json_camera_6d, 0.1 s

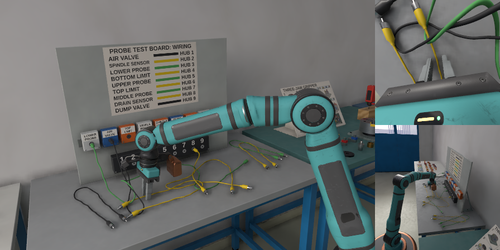R -156 267 1069, -7 97 23, -51 -23 83, 24. Base. Camera 582, -5 -95 -30
{"arm": {"position": [-0.156, 0.267, 1.069], "rotation": [-0.857, 0.054, -0.513, -0.510, -0.231, 0.828], "gripper": 0.024}, "base": [0.000, 0.000, 0.000]}

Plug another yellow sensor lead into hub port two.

{"arm": {"position": [-0.156, 0.268, 1.069], "rotation": [-0.857, 0.059, -0.512, -0.510, -0.231, 0.828], "gripper": 0.024}, "base": [0.000, 0.000, 0.000]}
